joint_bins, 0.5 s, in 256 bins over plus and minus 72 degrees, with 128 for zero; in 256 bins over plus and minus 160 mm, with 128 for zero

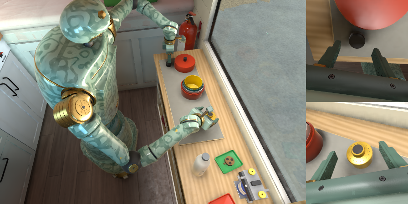R joints 47 20 -36 92 -150 60 -28, 648 -53 86, 58 61 -55, 72 -69 0, 86. L joints 105 77 -108 116 -124 89 16, 437 384 76, 0 0 -100, 3 -100 0, 64. Torso joints 214. Base. Camera 419 -558 901, -6 57 -82, 100 7 -3

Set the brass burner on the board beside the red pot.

126 120 129 114 131 119 120 200 128 128 128 128 128 128 128 149 127 128 128 128
